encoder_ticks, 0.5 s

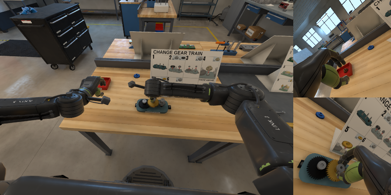R joints 77 16 -92 99 40 -91 99, 502 -5 80, 1 2 -100, 97 -24 0, 19, tips 15 30 124, 24 63 125, 6 64 125, -10 43 56, -22 42 50. L joints 97 72 -117 138 5 -68 98, 474 264 173, 50 4 -86, -86 -7 -50, 34, tips 15 -22 124, 23 -72 126, 6 -72 126, -10 -41 66, -21 -39 59. Torso joints 459. Base. Head 4 50. Camera 99 7 573, 64 4 -77, 7 -100 0
2927,2229,1000,3175,2503,1013,3176,19,15,30,124,24,63,125,6,64,125,-10,43,56,-22,42,50,3147,2863,721,3613,2103,1276,3162,34,15,-22,124,23,-72,126,6,-72,126,-10,-41,66,-21,-39,59,459,0,0,2048,2094,2617

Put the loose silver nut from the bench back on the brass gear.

2961,2022,974,2851,2731,766,3666,3,17,43,121,22,57,123,6,58,123,-10,42,56,-21,42,50,3146,2861,721,3612,2102,1275,3163,34,15,-22,124,23,-72,126,6,-72,126,-10,-41,66,-21,-39,59,459,0,0,2048,2094,2617
